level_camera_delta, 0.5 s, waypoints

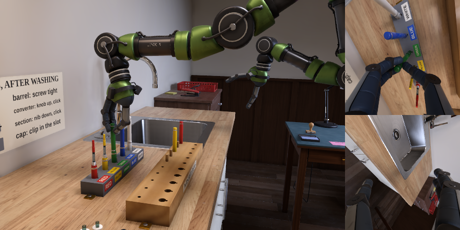R 304 164 1341, -56 70 44, -54 -72 44, 126, tips 0 -75 146, 12 74 147, -12 74 147. L -170 221 871, -21 96 19, 74 28 -61, 0, tips 0 7 144, 12 -8 146, -12 -11 147. Base. Camera 365, 0 20 98, 100 -2 0

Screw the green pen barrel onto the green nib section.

R500500500500500500500i500500500m500500500 L495501499499655501500t500490496i500508496m500511496 B500500500
